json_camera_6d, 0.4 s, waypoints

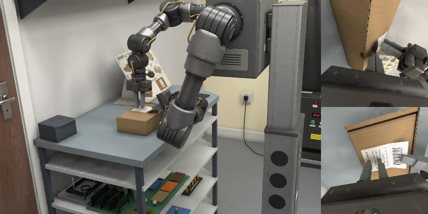R -96 -7 1731, 2 96 27, 89 11 -45, 18. L -24 3 1694, -58 19 79, -42 -90 -10, 0. Base. Camera 628, -5 -95 -32
{"right": {"position": [-0.096, -0.007, 1.731], "rotation": [0.457, -0.251, 0.853, 0.889, 0.106, -0.445], "gripper": 0.018}, "left": {"position": [-0.024, 0.003, 1.694], "rotation": [-0.694, 0.391, -0.604, -0.422, -0.901, -0.099], "gripper": 0.000}, "base": [0.000, 0.000, 0.000]}

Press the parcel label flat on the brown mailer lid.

{"right": {"position": [-0.095, 0.002, 1.734], "rotation": [0.455, -0.250, 0.854, 0.890, 0.122, -0.439], "gripper": 0.018}, "left": {"position": [-0.025, -0.002, 1.693], "rotation": [-0.696, 0.390, -0.603, -0.421, -0.902, -0.097], "gripper": 0.014}, "base": [0.000, 0.000, 0.001]}
